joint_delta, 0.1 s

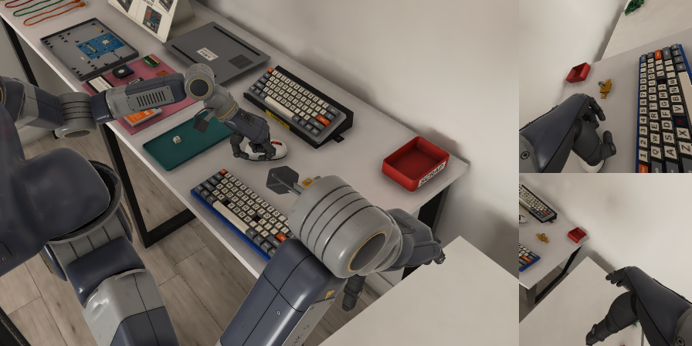R joints 96 76 -39 99 85 -105 -6, 334 -489 366, 0 0 -100, 100 0 0, 96, tips 15 -12 123, 21 106 124, 4 106 125, -13 107 122, -28 104 102. L joints 23 46 -61 74 53 -63 -22, 557 28 59, 0 -1 -100, -59 81 0, 11, tips 17 -29 106, 18 -65 108, 7 -43 75, -9 -40 66, -21 -39 59. Torso joints 622. Base. Camera -2 -676 920, 44 55 -71, 74 -67 -5

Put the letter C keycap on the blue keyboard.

R500500500500500500500500 L542493522496443504566501t500500501i500500500m500500500l500500500
